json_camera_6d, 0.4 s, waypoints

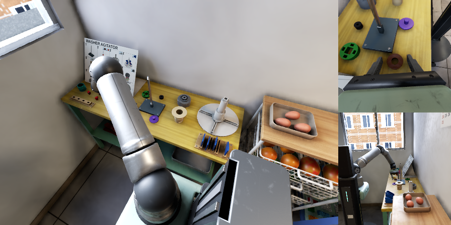R -219 -24 915, 70 53 48, -15 76 -63, 69. Camera 712, 0 -63 -77
{"arm": {"position": [-0.219, -0.024, 0.915], "rotation": [0.700, -0.365, -0.614, -0.151, 0.765, -0.626], "gripper": 0.069}}

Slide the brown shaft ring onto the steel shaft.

{"arm": {"position": [-0.219, -0.024, 0.915], "rotation": [0.700, -0.364, -0.614, -0.151, 0.765, -0.626], "gripper": 0.040}}
